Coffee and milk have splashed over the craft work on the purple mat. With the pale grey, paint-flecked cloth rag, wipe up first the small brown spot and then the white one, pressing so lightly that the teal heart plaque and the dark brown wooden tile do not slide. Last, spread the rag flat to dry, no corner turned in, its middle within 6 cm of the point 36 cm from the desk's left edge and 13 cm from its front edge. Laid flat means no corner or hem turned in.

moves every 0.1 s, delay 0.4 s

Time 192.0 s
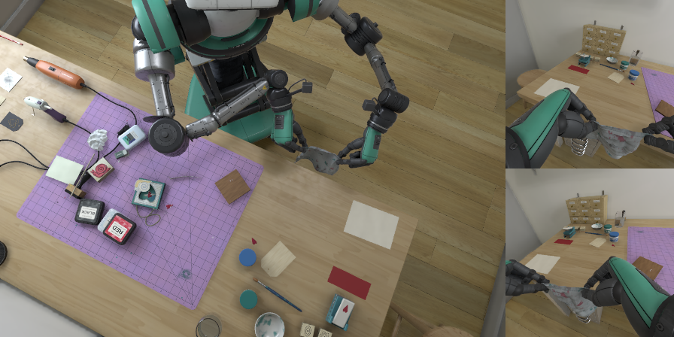C574 R542739337561574473461500408000t515539625i517553626m507545563r490543556l478542551e448711334 L570740326434574488481499598000t515463626i517451625m506455563r490457556l478458551e596740433

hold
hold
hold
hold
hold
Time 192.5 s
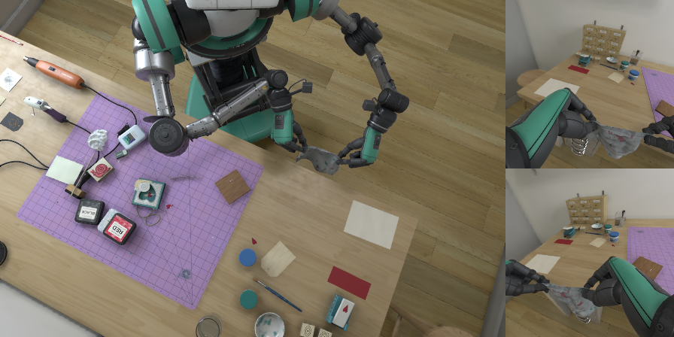C574 R542739337561574473461500408000t515539625i517553626m507545563r490543556l478542551e448711334 L570740326434574488481499598000t515463626i517451625m506455563r490457556l478458551e596740433

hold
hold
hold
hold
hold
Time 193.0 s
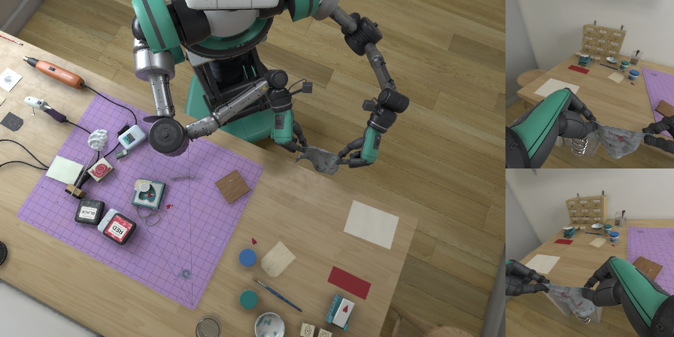C574 R542739337561574473461500408000t515539625i517553626m507545563r490543556l478542551e448711334 L570740326434574488481499598000t515463626i517451625m506455563r490457556l478458551e596740433

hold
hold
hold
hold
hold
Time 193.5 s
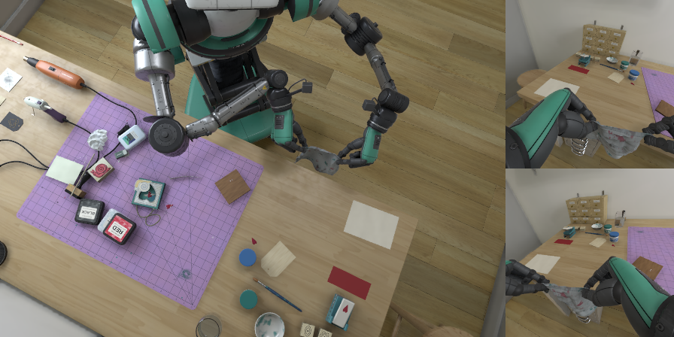C574 R542739337561574473461500408000t515539625i517553626m507545563r490543556l478542551e448711334 L570740326434574488481499598000t515463626i517451625m506455563r490457556l478458551e596740433

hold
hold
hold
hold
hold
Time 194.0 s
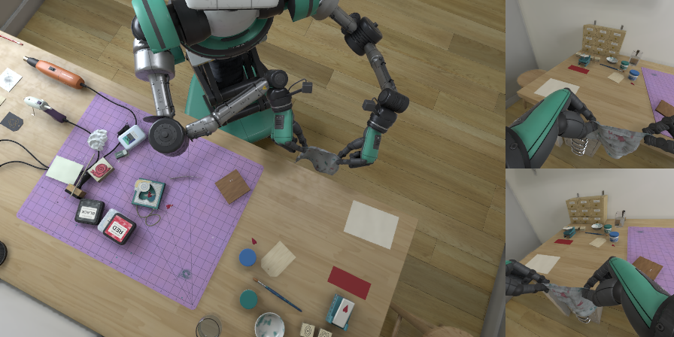C574 R542739337561574473461500408000t515539625i517553626m507545563r490543556l478542551e448711334 L570740326434574488481499598000t515463626i517451625m506455563r490457556l478458551e596740433

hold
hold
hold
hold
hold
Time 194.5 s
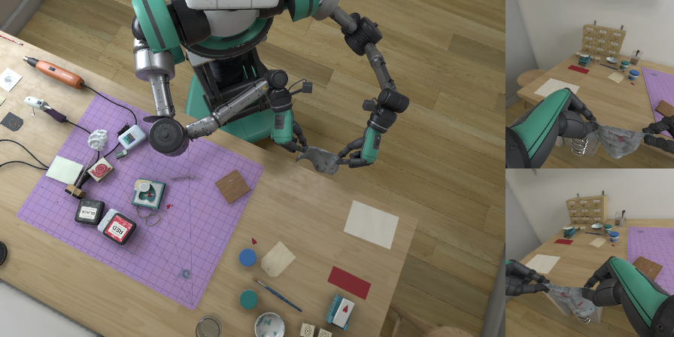C574 R542739337561574473461500408000t515539625i517553626m507545563r490543556l478542551e448711334 L570740326434574488481499598000t515463626i517451625m506455563r490457556l478458551e596740433

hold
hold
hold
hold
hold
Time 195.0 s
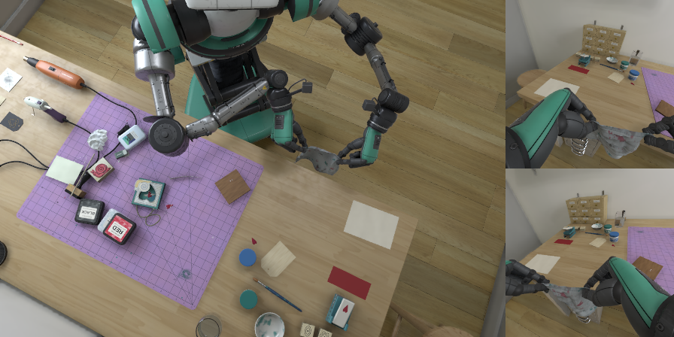C574 R542739337561574473461500408000t515539625i517553626m507545563r490543556l478542551e448711334 L570740326434574488481499598000t515463626i517451625m506455563r490457556l478458551e596740433

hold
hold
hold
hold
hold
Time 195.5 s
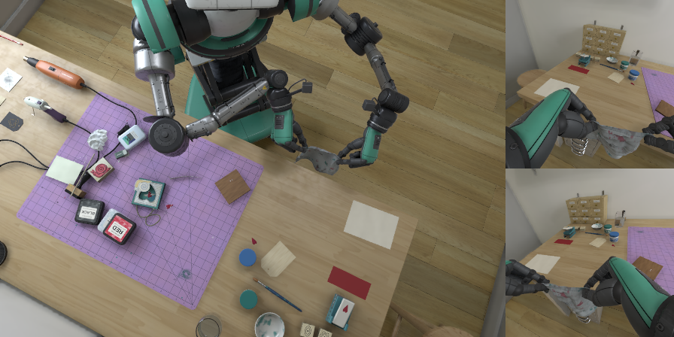C574 R542739337561574473461500408000t515539625i517553626m507545563r490543556l478542551e448711334 L570740326434574488481499598000t515463626i517451625m506455563r490457556l478458551e596740433

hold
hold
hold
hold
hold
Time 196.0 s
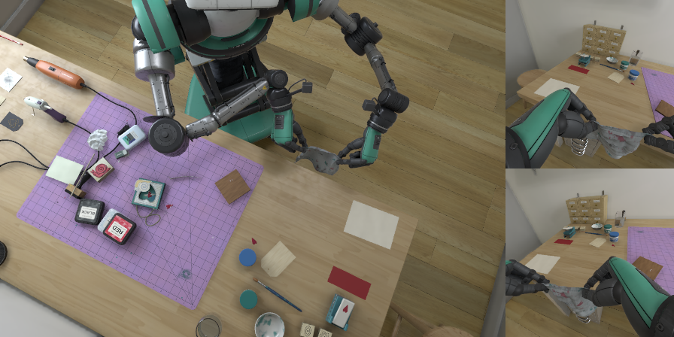C574 R542739337561574473461500408000t515539625i517553626m507545563r490543556l478542551e448711334 L570740326434574488481499598000t515463626i517451625m506455563r490457556l478458551e596740433

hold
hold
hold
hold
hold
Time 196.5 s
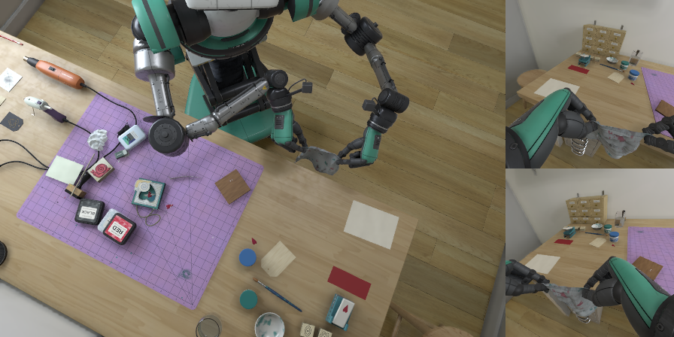C574 R542739337561574473461500408000t515539625i517553626m507545563r490543556l478542551e448711334 L570740326434574488481499598000t515463626i517451625m506455563r490457556l478458551e596740433

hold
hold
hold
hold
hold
